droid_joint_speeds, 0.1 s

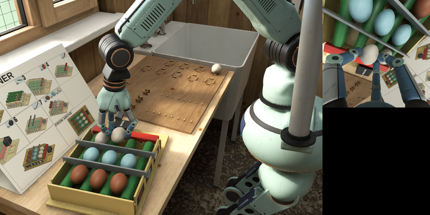R joints -42 33 97 -11 40 40, 409 362 106, 12 4 -99, 98 18 12, 30, tips 0 -46 147, 9 6 147, -11 6 148. Torso joints 291. Base. Camera -12 955 650, 34 -77 -55, -91 -41 0

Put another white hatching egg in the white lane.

[0.00, 0.08, 0.00, -0.02, -0.07, -0.02, 0.89, 0.000, 0.000, 0.000, 0.000, 0.000, 0.000, 0.000, 0.000, 0.000, 0.000, 0.000, 0.000, 0.00]
